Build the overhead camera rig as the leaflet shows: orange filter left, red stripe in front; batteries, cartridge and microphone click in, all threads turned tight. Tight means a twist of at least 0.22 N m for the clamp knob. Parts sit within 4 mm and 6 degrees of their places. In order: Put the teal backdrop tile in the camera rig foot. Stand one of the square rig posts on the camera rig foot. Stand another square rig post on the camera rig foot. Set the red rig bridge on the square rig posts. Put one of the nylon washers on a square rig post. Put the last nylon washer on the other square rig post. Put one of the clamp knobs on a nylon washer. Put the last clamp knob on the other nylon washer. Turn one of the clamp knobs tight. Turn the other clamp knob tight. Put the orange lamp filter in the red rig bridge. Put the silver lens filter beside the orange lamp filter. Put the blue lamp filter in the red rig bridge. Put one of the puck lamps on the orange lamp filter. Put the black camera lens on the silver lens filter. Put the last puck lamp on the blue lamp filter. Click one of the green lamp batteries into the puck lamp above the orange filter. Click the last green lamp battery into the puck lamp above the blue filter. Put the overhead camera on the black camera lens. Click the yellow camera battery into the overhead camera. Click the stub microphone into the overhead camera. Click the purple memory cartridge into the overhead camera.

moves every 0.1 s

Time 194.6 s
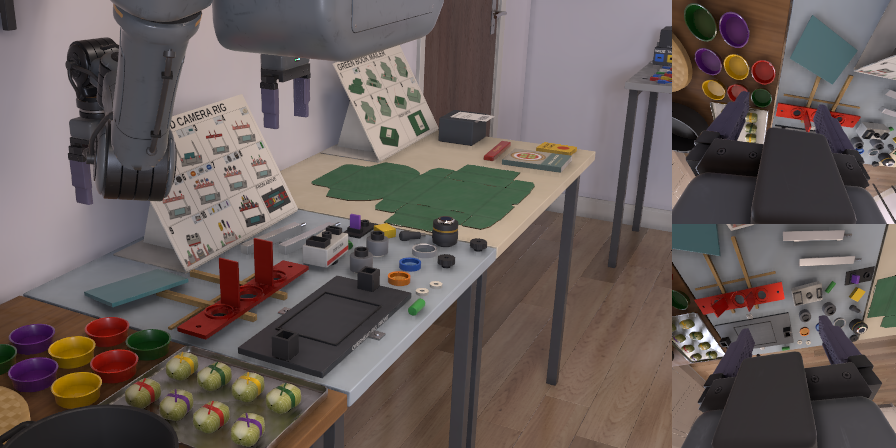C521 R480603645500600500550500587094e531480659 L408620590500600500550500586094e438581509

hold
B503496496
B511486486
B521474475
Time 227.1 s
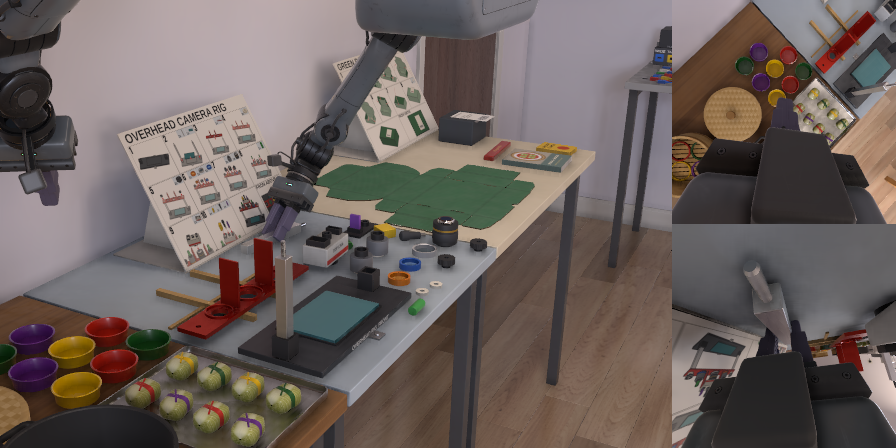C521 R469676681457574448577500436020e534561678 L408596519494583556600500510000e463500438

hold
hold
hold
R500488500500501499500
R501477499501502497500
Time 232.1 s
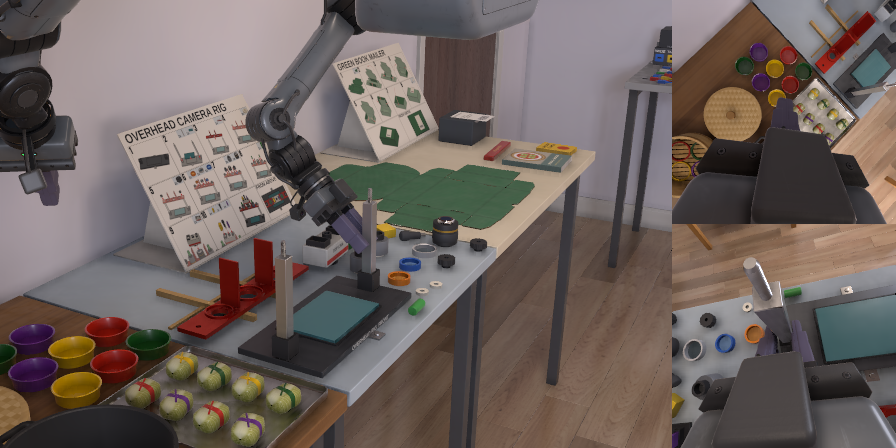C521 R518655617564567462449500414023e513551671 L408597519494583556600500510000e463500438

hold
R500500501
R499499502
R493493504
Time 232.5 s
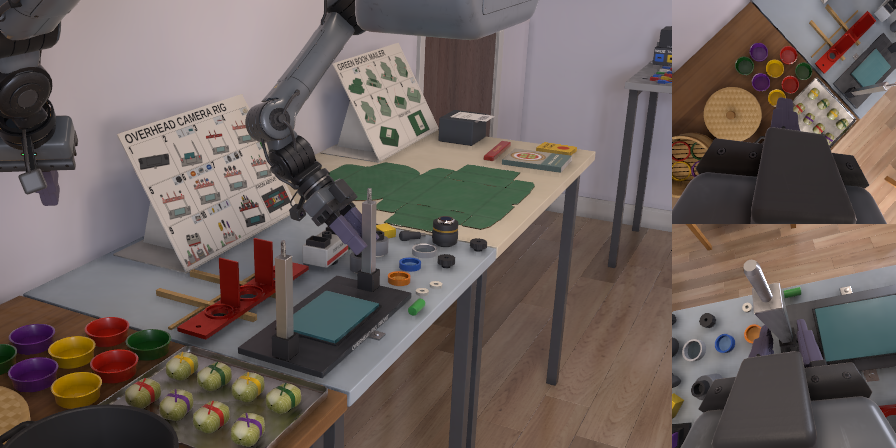C521 R518655617564567462449500414036e513551671 L408596519494583556600500510000e463500438

R486486507
R483483509
R485482509
R491478506
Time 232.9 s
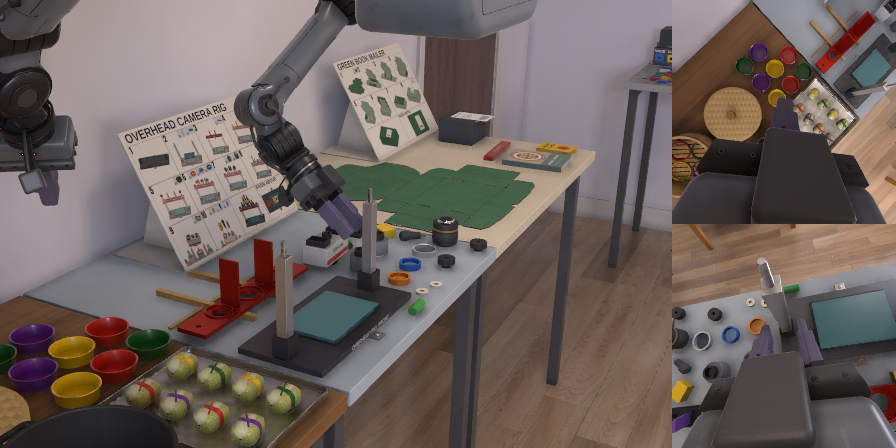C521 R511648621564567462449500414036e510546672 L408596519494583556600500510000e463500438

R497472502e498478512
R500462500e499468517
R500455500e500464518
R500451500e501463517
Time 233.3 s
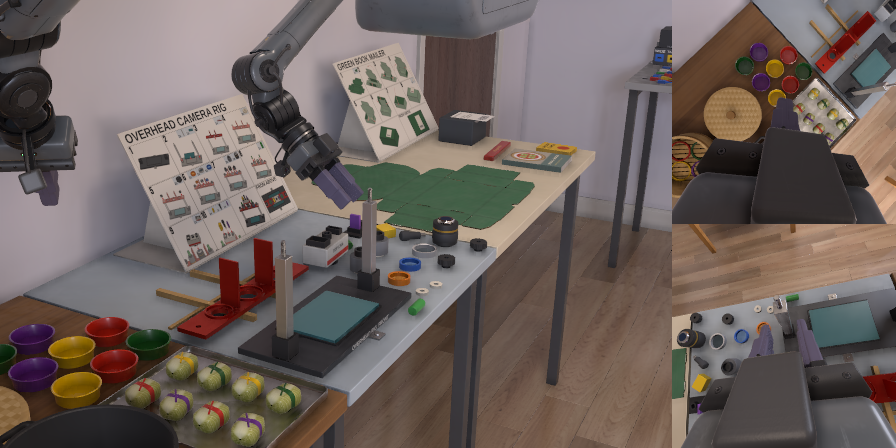C521 R510634621564567462449500414036e510534679 L408596519494583556600500510000e462500438

R500452500e505467516
R500460500e505472512
R500469500e499473506
R500483500e498482502
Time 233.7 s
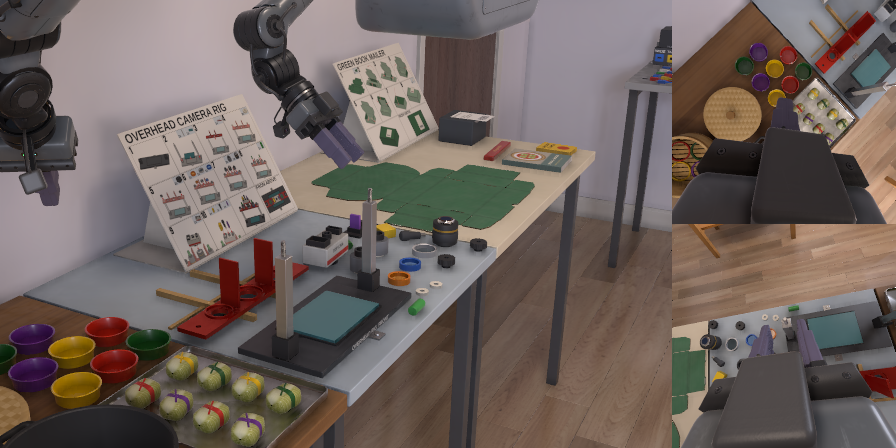C521 R510614622564567462449500414036e512520685 L408597519495583556600500510000e462500438

hold
hold
hold
hold
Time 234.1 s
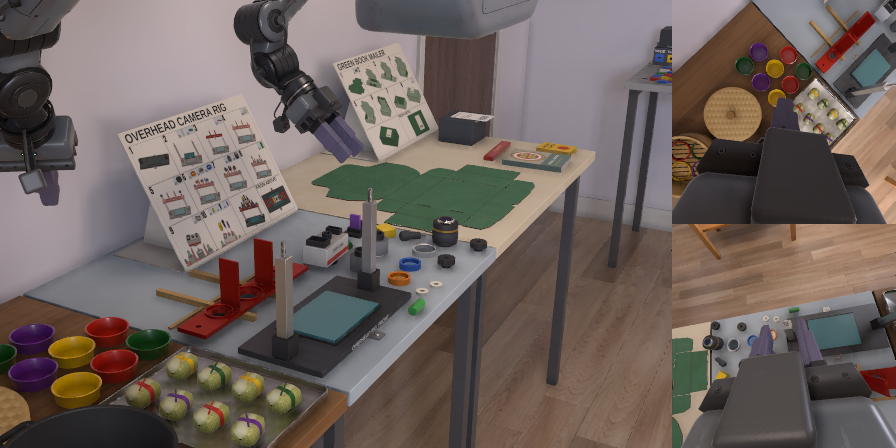C521 R510612622564567462449500414036e511518685 L408596519494583556600500510000e462500438

B495505500
B486515500
R501500497 B477525500
B470534500
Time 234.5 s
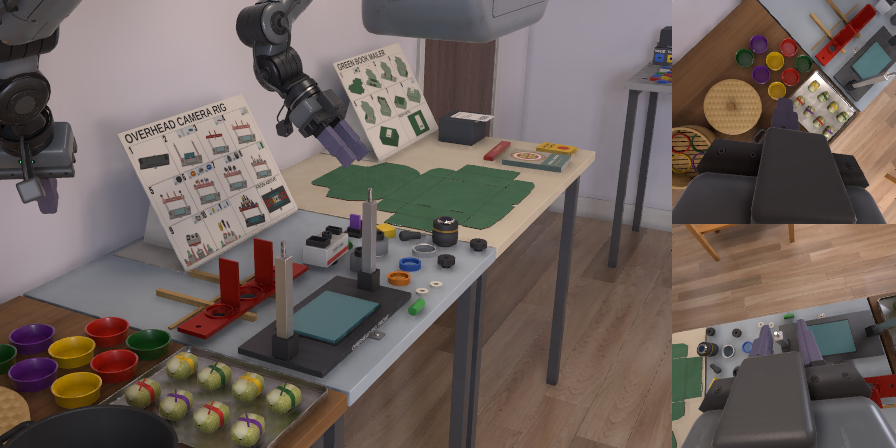C521 R512612614564567462449500414036e513518677 L410597511494583556600500510000e464500430

B464540499
B461543499
B460543499
B461542500
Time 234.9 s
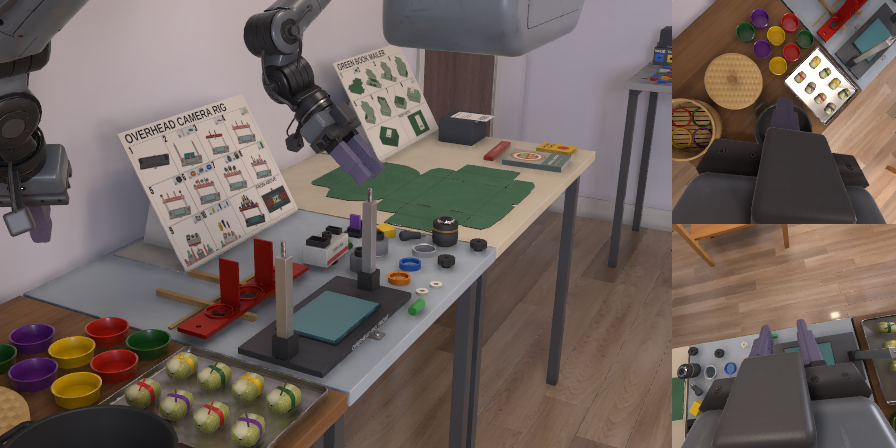C521 R518612589564567462449500414036e519518652 L415596486495583556600500510000e469500406

B466537500
B472531499
B480522499
B489512500
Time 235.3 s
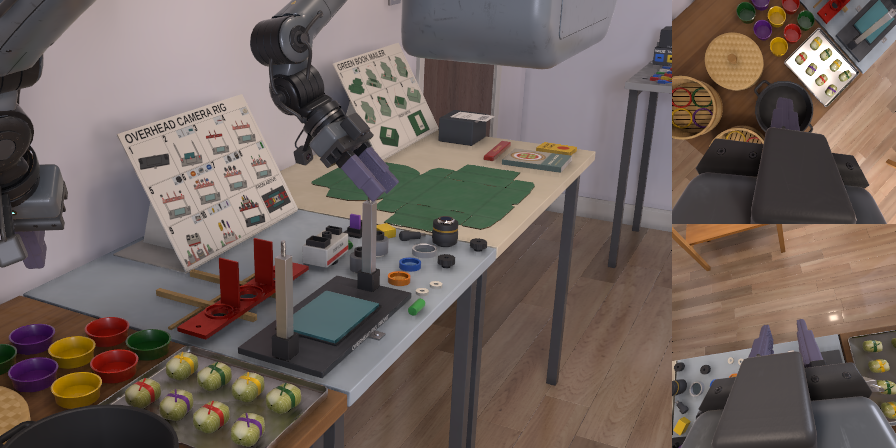C521 R522612569564567462449500414036e523518634 L419596466495583556600500509000e473500387

hold
hold
hold
hold
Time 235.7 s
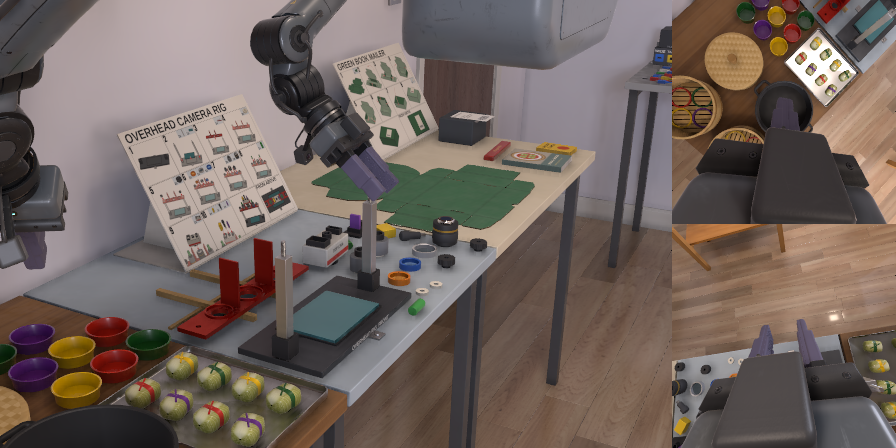C521 R522612570564567462449500414036e523518633 L419597467495583556600500510000e473500386

hold
hold
R492507505502506501540
R482516511505513503540
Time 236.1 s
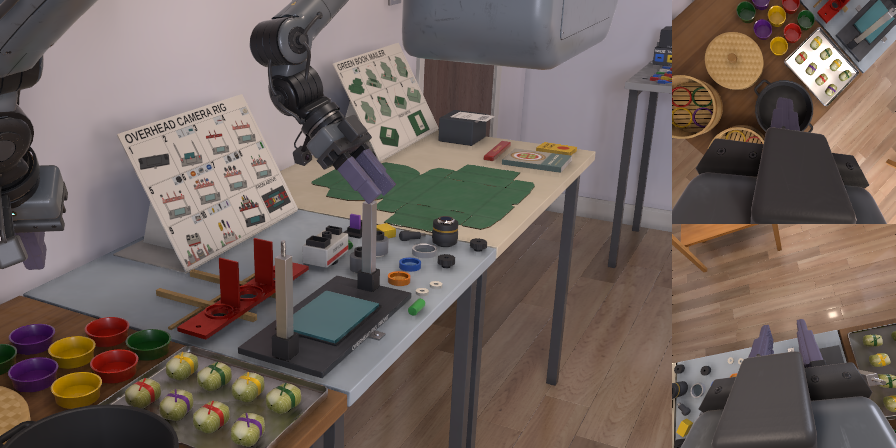C521 R519614571561568459443501418036e524519633 L419596467495583556600500510000e473500386

R472524518508520505540
R465530522510525507540
R462533524512528508528
R462534524514529508500
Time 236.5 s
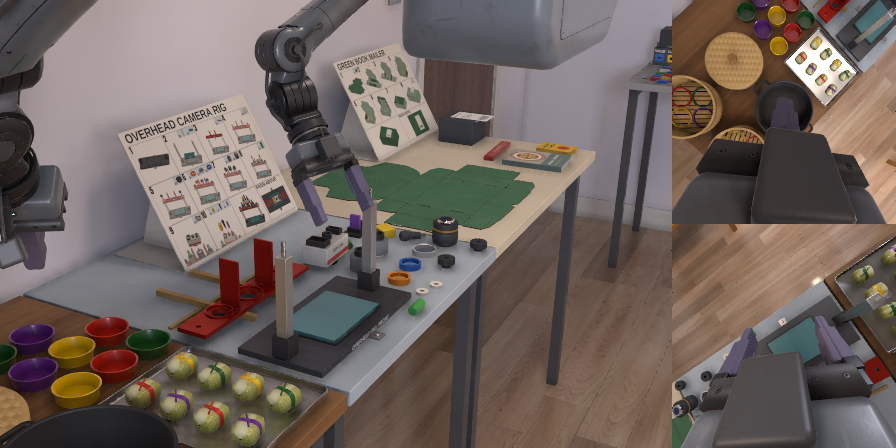C521 R504628581536580453416506446084e532524638 L419596467495583556600500510000e473500386

R462534524515530507500
R461534524515530506500
R461534524516529505500e500514496
R461533524517529504500
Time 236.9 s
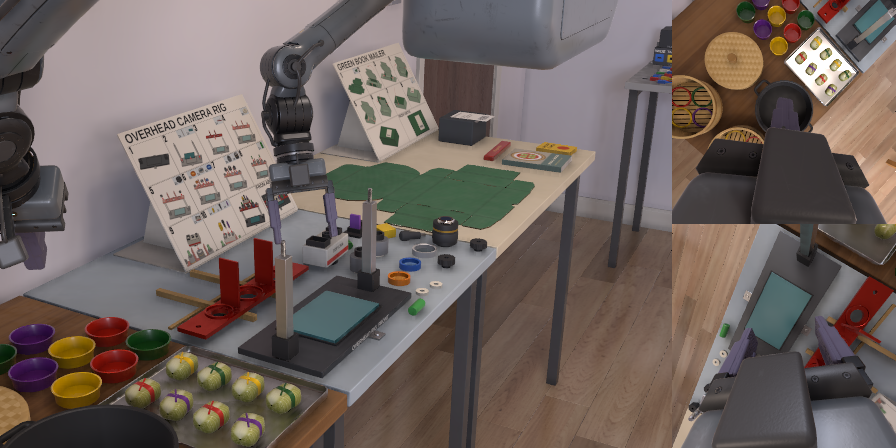C521 R488643592511592463401507489084e535531638 L419597467495583556600500510000e473500386

R460533523518529502500
R461534522518528501500
R460533520518527501500
R463532518517526500500
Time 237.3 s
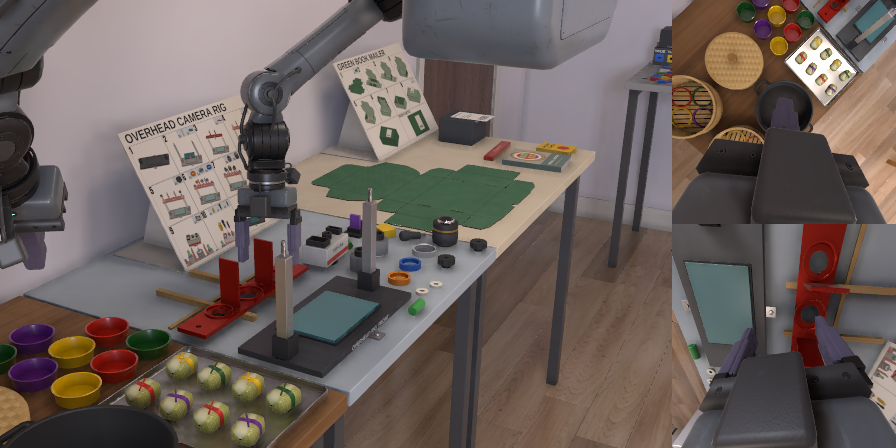C521 R473656601500599484404505528084e528540629 L419597467495583556600500510000e473500386

R469526513514521499500
R477519508510515499500
R488510504506508500500
R497503501
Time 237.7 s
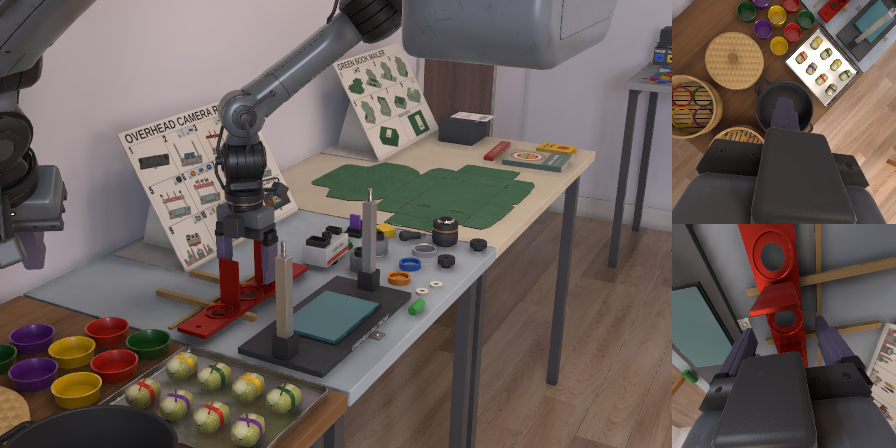C521 R463664606500600499414500551084e519547616 L419596467495583556600500510000e473500386

hold
hold
R499508500
R498516501
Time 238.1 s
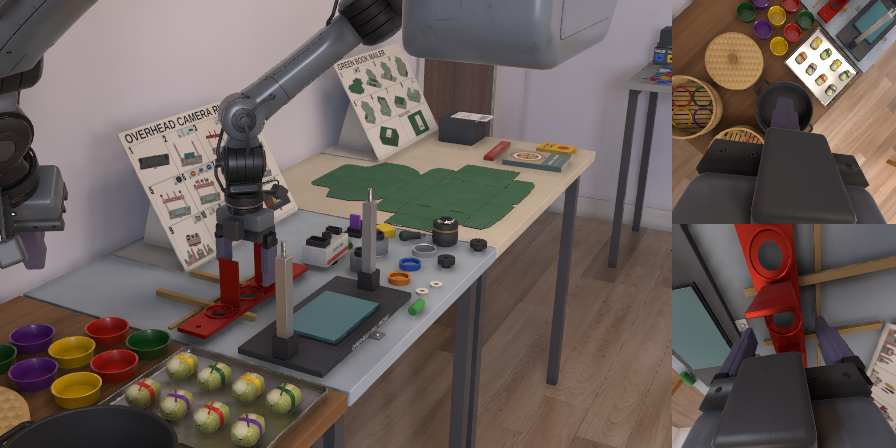C521 R463666606500600500414500551084e518548615 L419596467495583556600500510000e473500386

R499518500
R499516500
R500515501
R500513500
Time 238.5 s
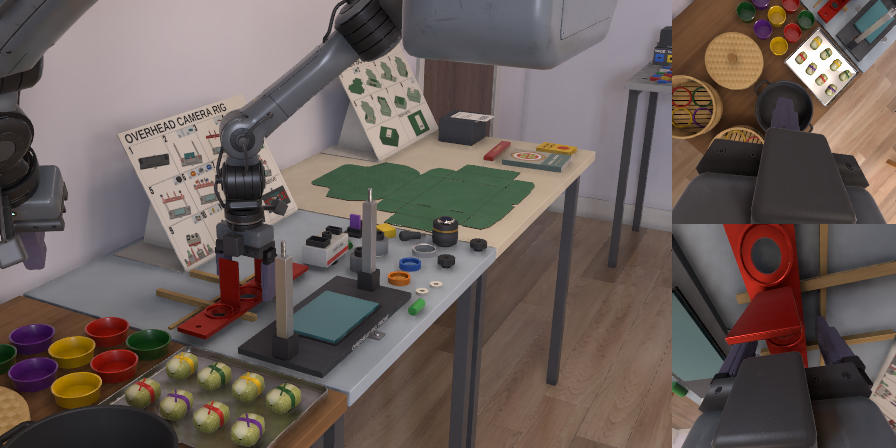C521 R462674607500600500414500551084e517553608 L419596467495583556600500510000e473500386

R500508500
hold
hold
R500500500501500500464
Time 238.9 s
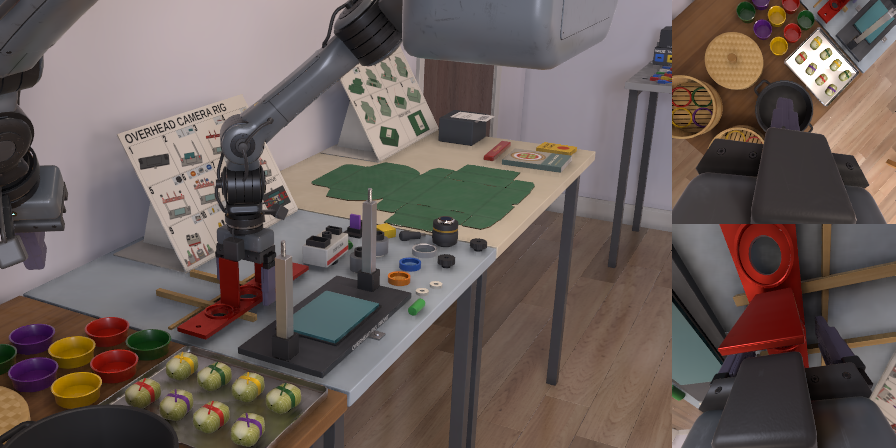C521 R462675607500600500414500551084e517554606 L419596467495583556600500510000e473500386

hold
hold
hold
hold
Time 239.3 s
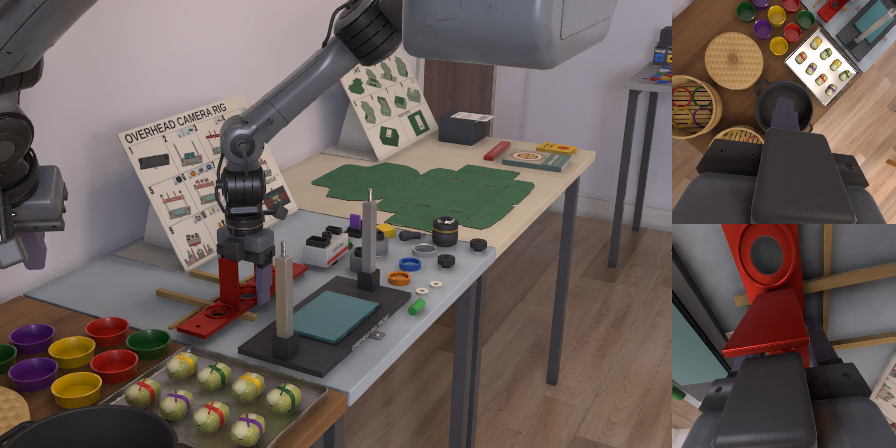C521 R462675606500600500414500551060e516554606 L419596467495583556600500510000e473500386

hold
hold
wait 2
R500487500
R502473499499499500500
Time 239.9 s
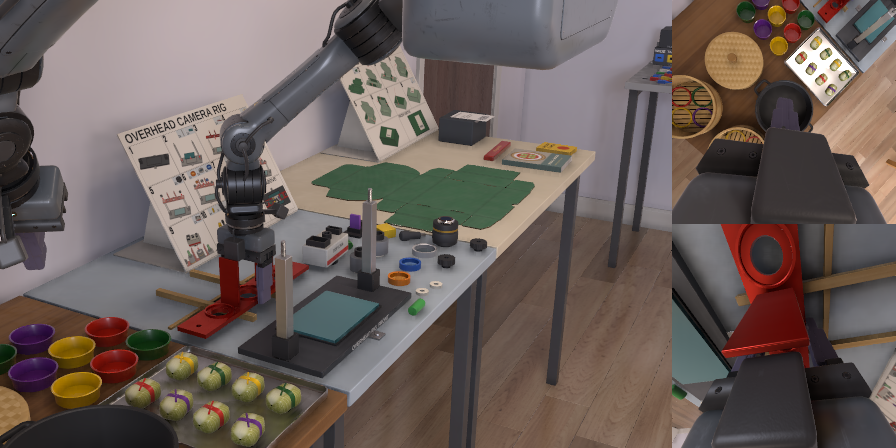C521 R463674606500600500414500551060e517553608 L419597467495583556600500510000e473500386

R507459498499499499500e506470537
R514448493499499498500
R519442489499499498500
R522440488499498498500
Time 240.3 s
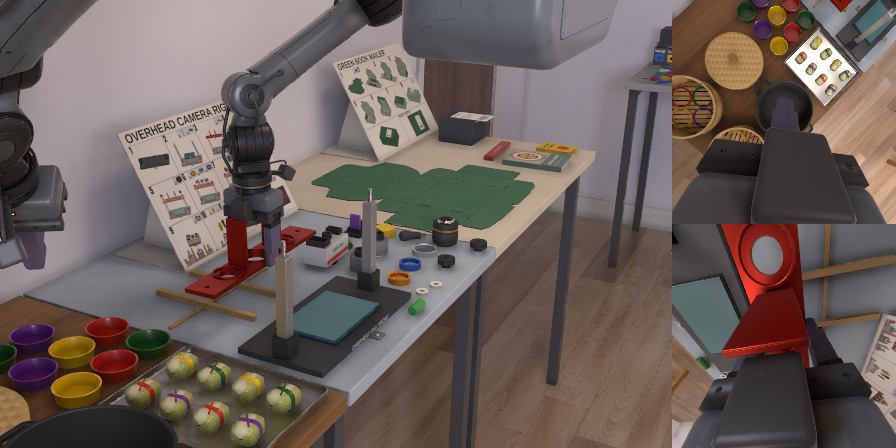C521 R468653603502600499413502549060e522539625 L419596467495583556600500510000e473500386

R523440487499498498500
R525441486498498499500e517470525
R528444484497498499500e519471523
R533449481496498499500e520475520
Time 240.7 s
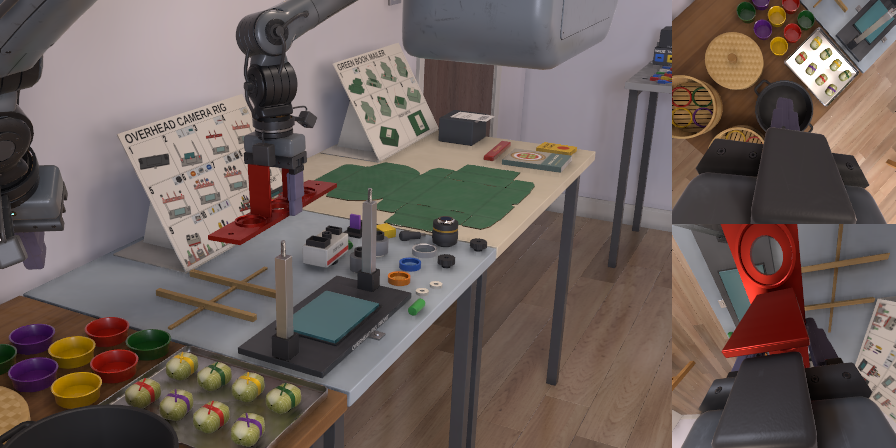C521 R479627596503600497411504546060e531526637 L419596467495583556600500510000e473500386

R539465478497500501500
R543483477499502502500
R536503481502503502500
R523515489505504501500
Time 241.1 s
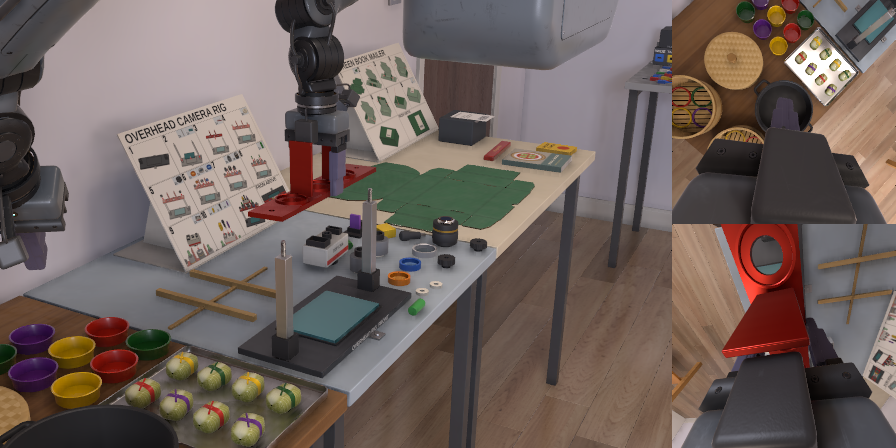C521 R496619587500600497412502548060e540524642 L419597467495583556600500509000e473500386

R510512495
R503503498
hold
hold
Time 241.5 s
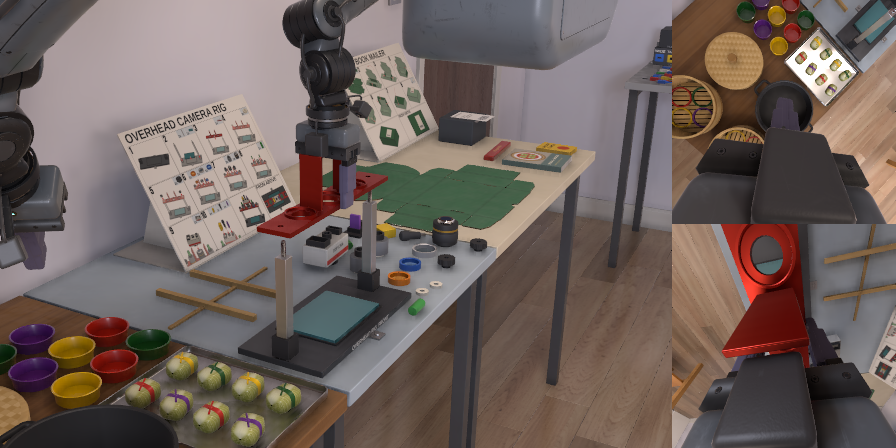C521 R499622586500600500414500550060e539527641 L419596467495583556600500510000e473500386

R501505501
R503510502501501500500
R503510502
R501506501
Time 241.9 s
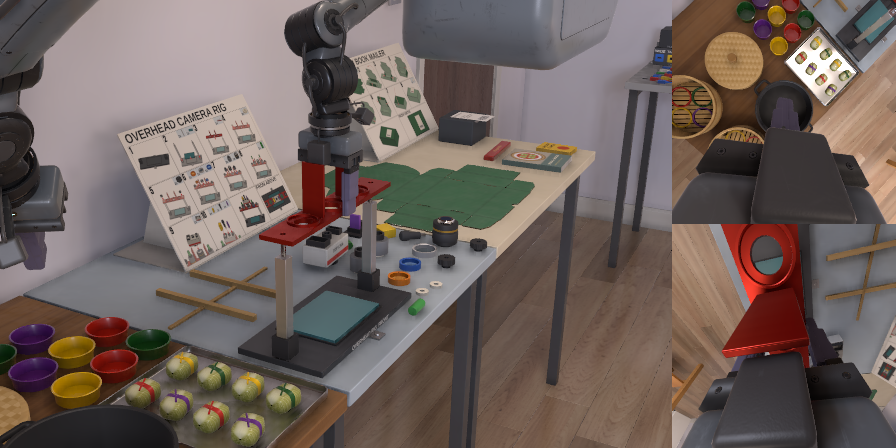C521 R500626586500600500414500551060e539529641 L419597467495583556600500510000e473500386

R500505500
R500504500
R499502500
hold
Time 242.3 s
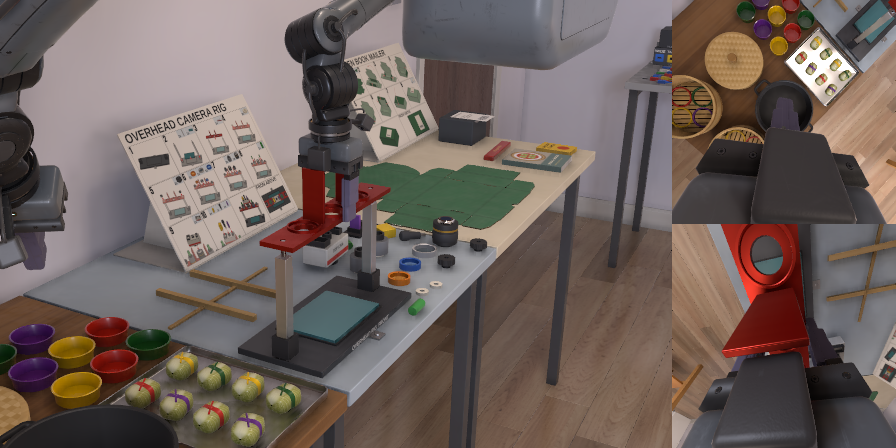C521 R500628586500600500414500551060e539530640 L419596467495583556600500510000e473500386

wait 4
R500499501
hold
hold
hold
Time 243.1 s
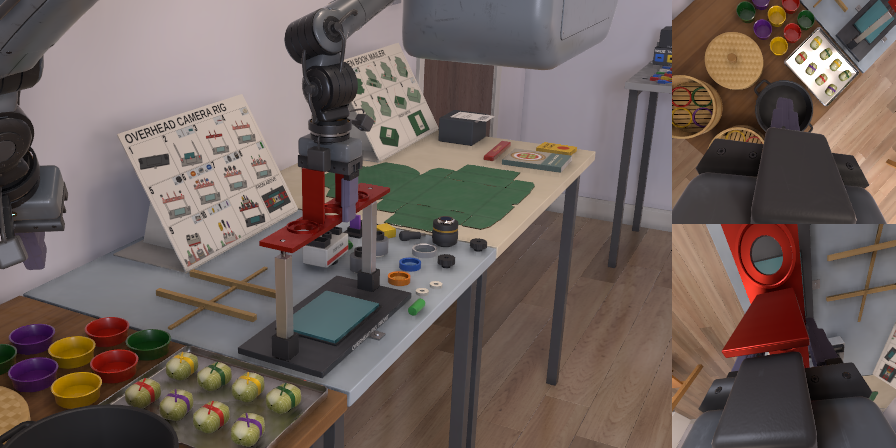C521 R500628586500600500414500551060e539530640 L419596467495583556600500510000e473500386

R500503500
R500508500
R500510500
R500508501
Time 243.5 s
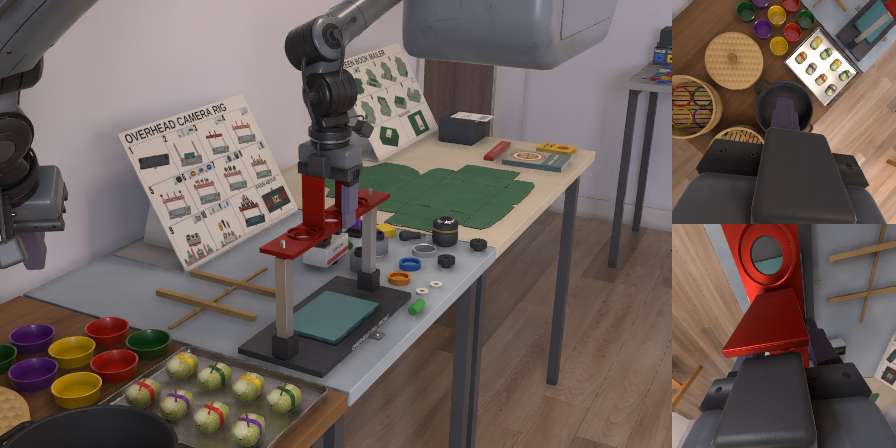C521 R500632586500600500414500551060e539532640 L419596467495583556600500510000e473500386

R500504501
hold
R501500500
hold
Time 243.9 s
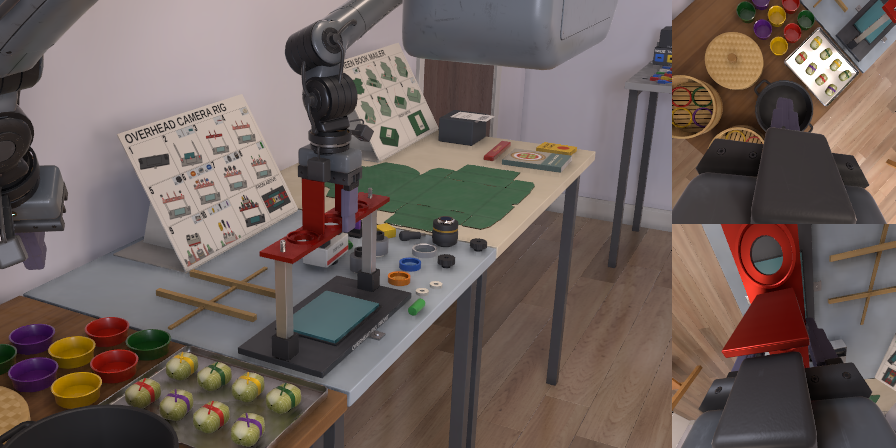C521 R500633586500600500414500551060e540532640 L419596467495583556600500510000e473500386

R500501500500500500516
R500501501
hold
hold
hold
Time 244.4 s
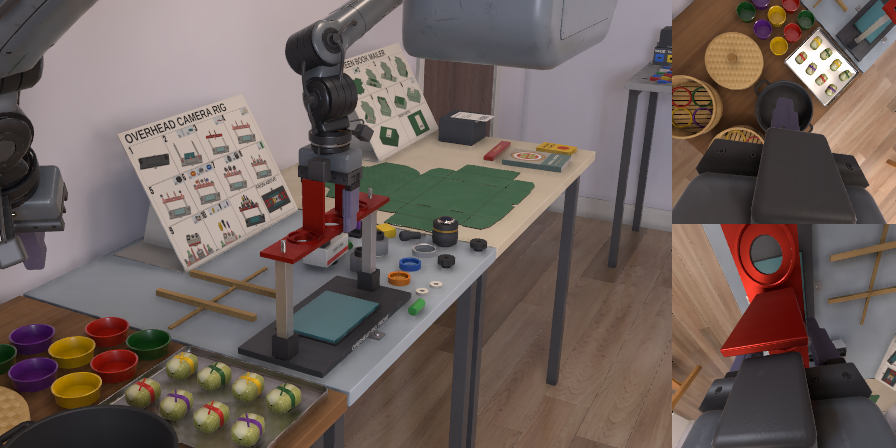C521 R500633587500600500414500551071e540532640 L419597467495583556600500510000e473500386

hold
R500499500
R500493500e498493501
R500486500
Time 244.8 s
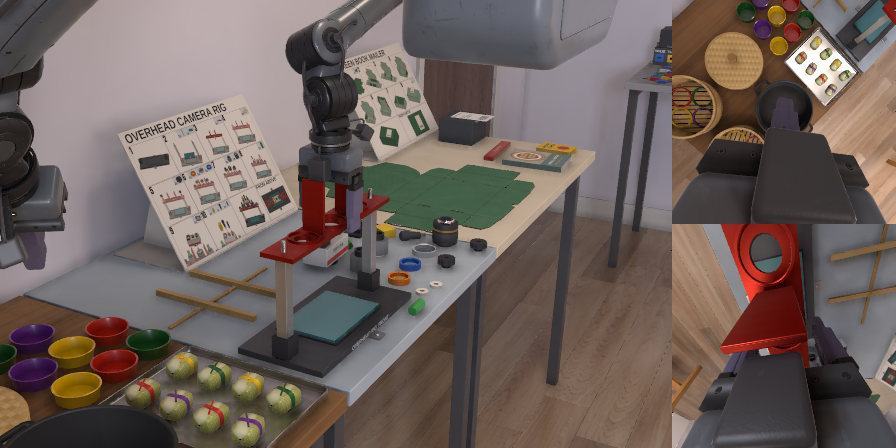C521 R500632587500600500414500551076e540531640 L419596467495583556600500510000e473500386

R500483500
R501483499500499500472
R507482495497494502500
R515481490494489505500
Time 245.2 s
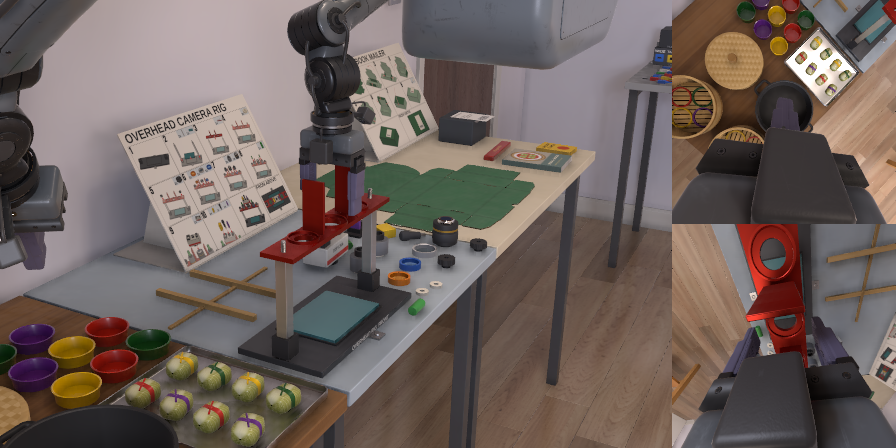C521 R501624586499600498412500547076e541527642 L419596467495583556600500510000e473500386

R529483485490487508500
R541488481487489509500
R548504483487497507500
R547521488488507505500e570508507
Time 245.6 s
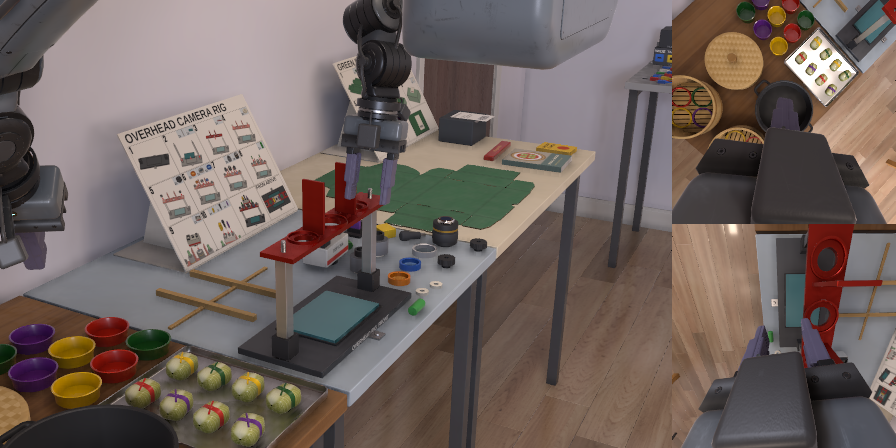C521 R518620578488598481407495536048e566527649 L419597467495583556600500509000e473500386

R543534495491514503500
R538541502494518501500
R534546510496520500500
R529548518498521499500
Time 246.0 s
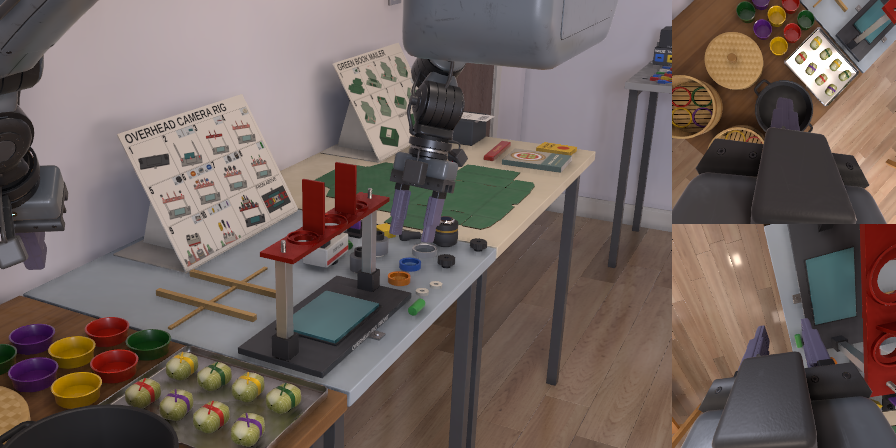C521 R535637578480595476419498558048e589532647 L419596467495583556600500510000e473500386

R525549526500521498500
R520548532501520497500
R513543539503517495500e497509498
R507537545504514494500e491507499
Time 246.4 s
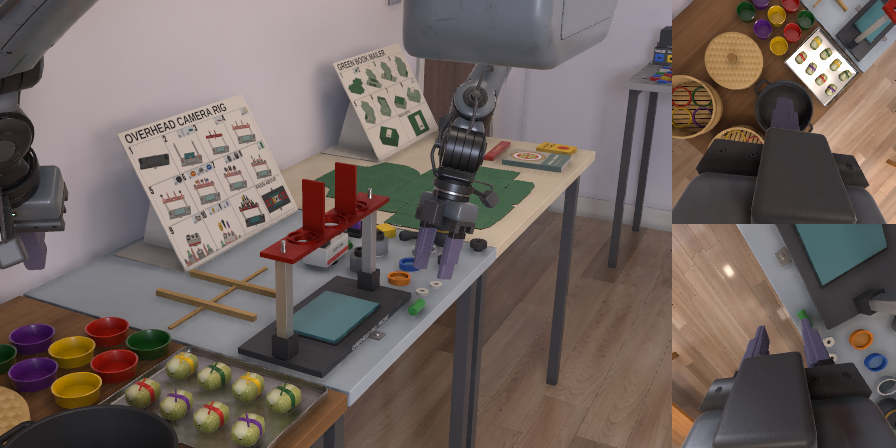C521 R544658592479596484439500579048e594536645 L419597467495583556600500510000e473500386

R500528550505511493500e489505500
R497522550505507492500e487503501
R495514543504504494500e488502501
R495508531503502495500
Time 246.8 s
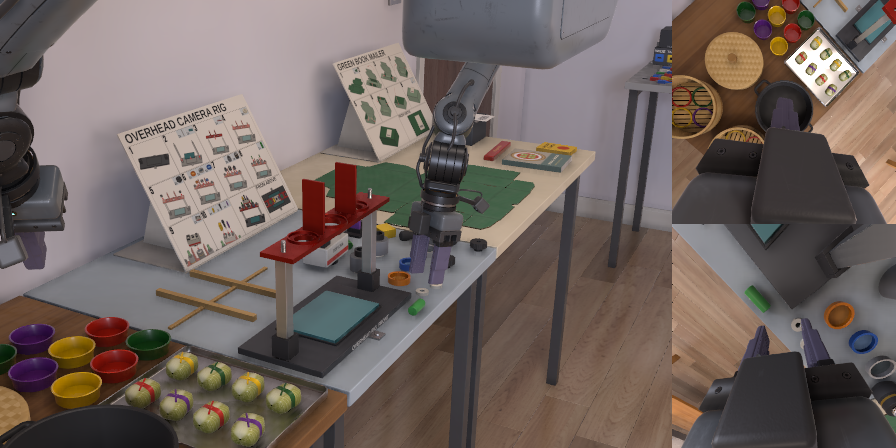C521 R544668613487599492449500586048e589538645 L419596467495583556600500510000e473500386

R498504516502501497500
hold
hold
hold
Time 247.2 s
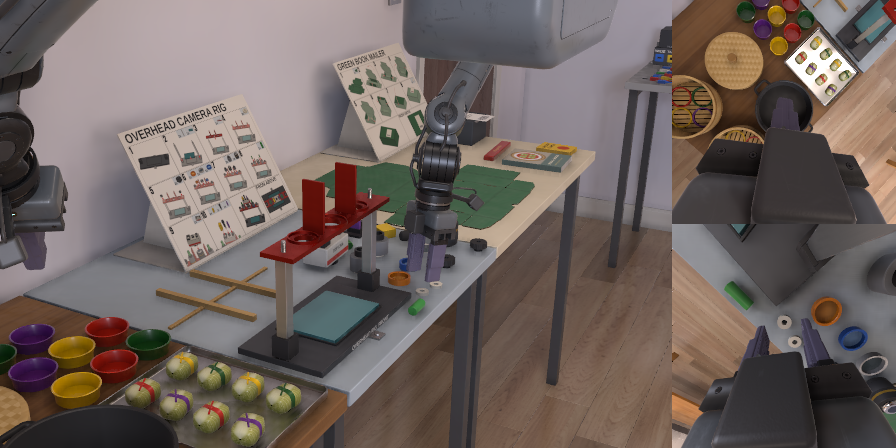C521 R543669617490599494450500587048e587538645 L419597467495583556600500510000e473500386

hold
hold
hold
R500500499
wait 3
R500509501
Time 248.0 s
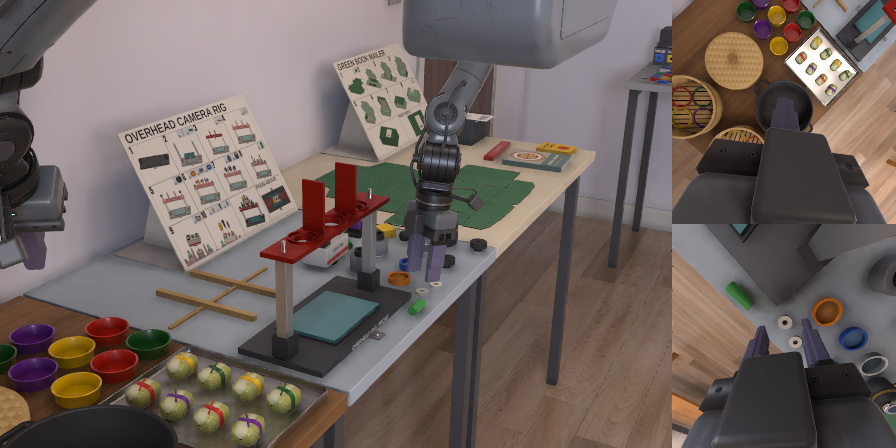C521 R543670617490599494450500587048e587538645 L419596467495583556600500510000e473500386

R500518501
R500520500
R500516500
R501509501
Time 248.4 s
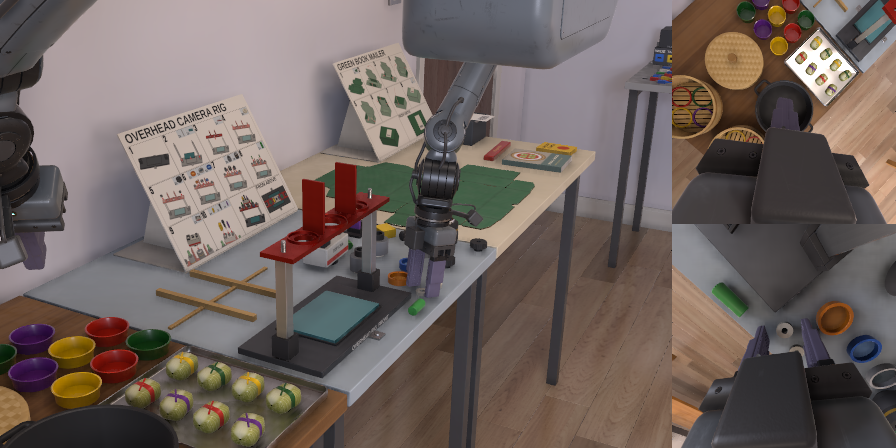C521 R543677617490599493450500587048e584543644 L419596467495583556600500510000e473500386

hold
hold
R500500500501500500470
hold
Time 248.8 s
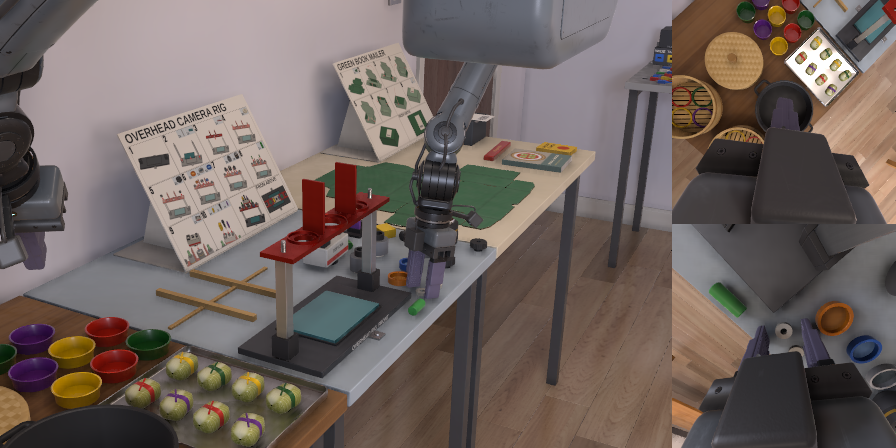C521 R543678617490599494450500587048e584544643 L419596467495583556600500510000e473500386

hold
hold
hold
hold
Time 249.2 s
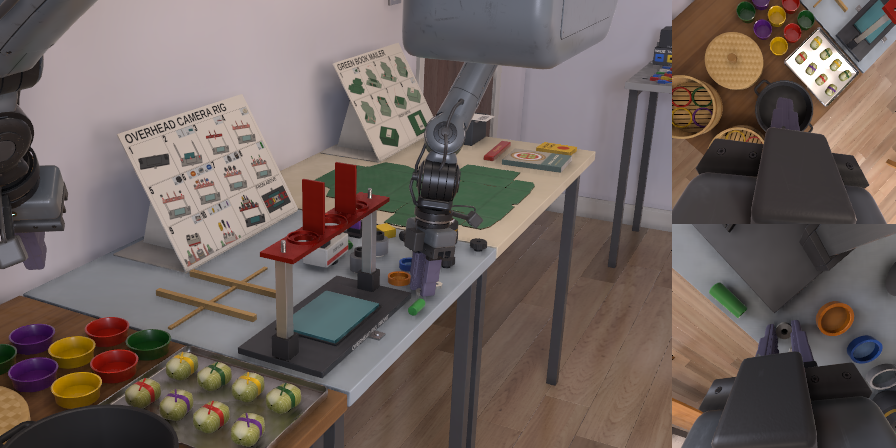C521 R543678617490599494450500587022e584544643 L419596467495583556600500510000e473500386

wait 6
R500500501
hold
hold
hold
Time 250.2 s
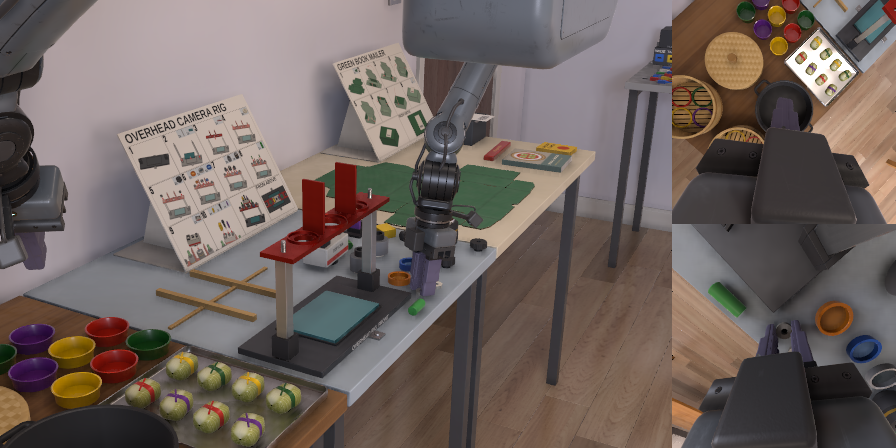C521 R543678617490599494450500587022e584544643 L419596467495583556600500510000e473500386

R499488498499501501500
R499475494498502502500
R499466482497505505500
R498462467495509508500
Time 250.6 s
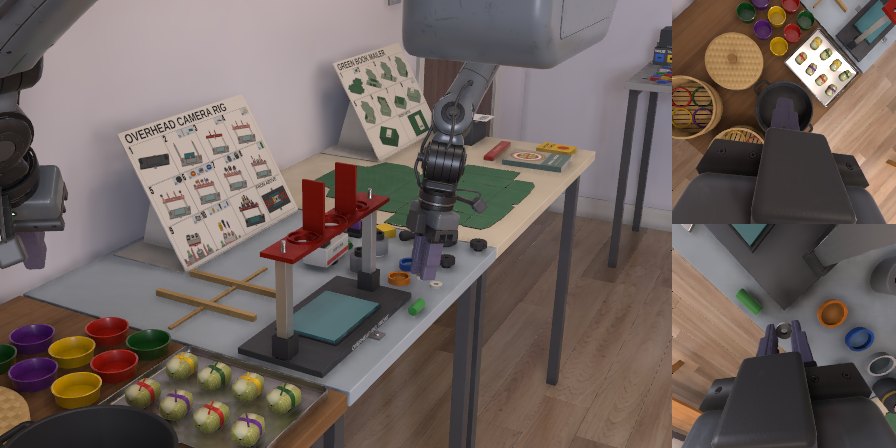C521 R543666611484598492455500590022e590538645 L419596467495583556600500509000e473500386

R496458457493509509500
R493456454493507510500e520483501
R488456453493504509500
R484457453493500507500
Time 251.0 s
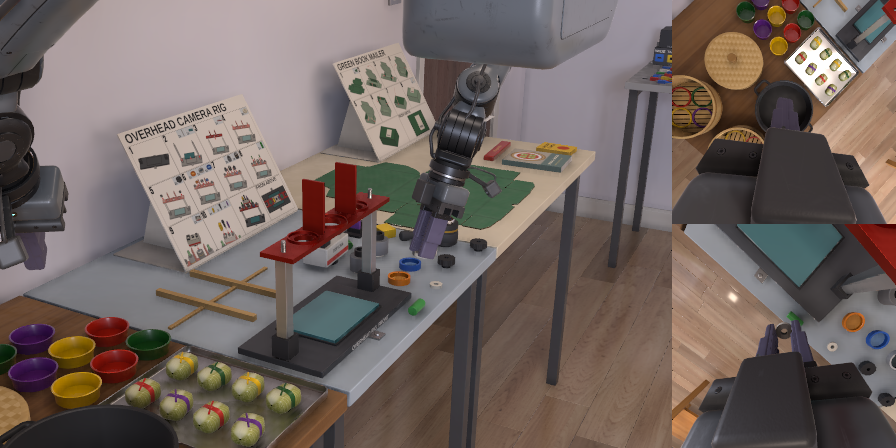C521 R538647591470594484463504593022e599531645 L419597467495583556600500510000e473500386

R480459453493494505500
R476462454494490503500
R471465455495486501500
R466468456496482499500e445511505
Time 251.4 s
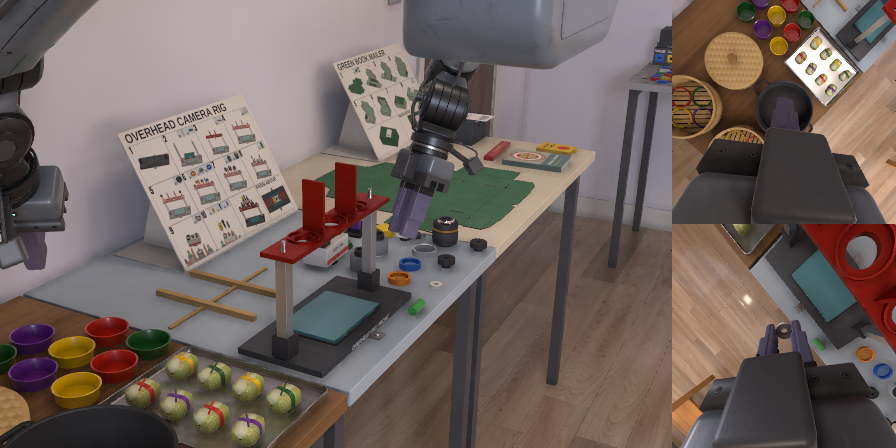C521 R527630571470591471447510584022e593532646 L419597467495583556600500510000e473500386

R461472460498479497500e423510502
R457476466501477495500
R452482471505476493500
R448488476509477494500
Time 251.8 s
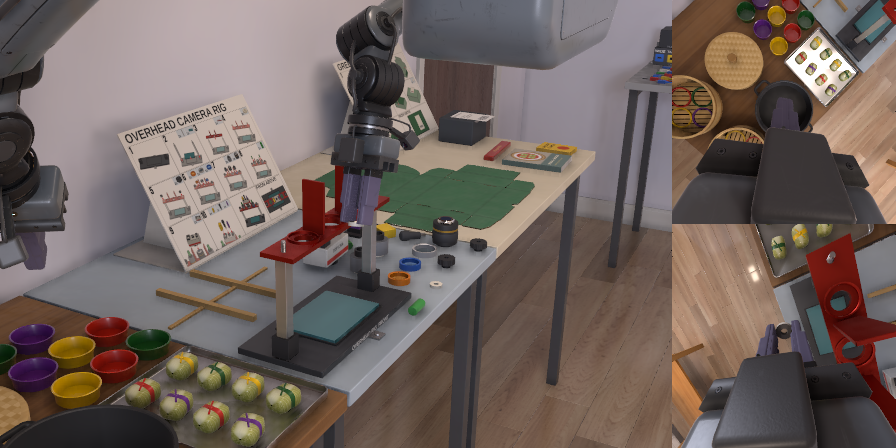C521 R506620557488594467422512562022e555535644 L419597467495583556600500510000e473500386

R444494484513482496500e409488461
R444499492515487498500e424486457
R453503498514493500500e447490463
R466504501512499502500e466494472
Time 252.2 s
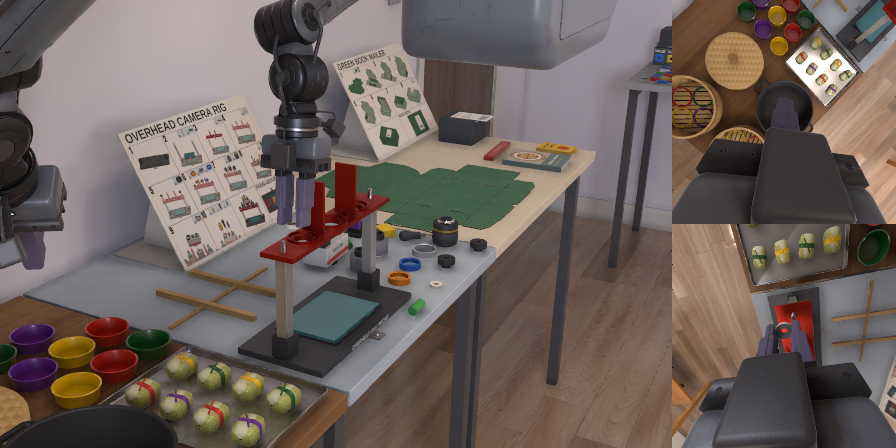C521 R484620554495599486413503550022e521530628 L419596467495583556600500510000e473500386

R482503503e484497485
R495502501502500501500
R500501501
hold
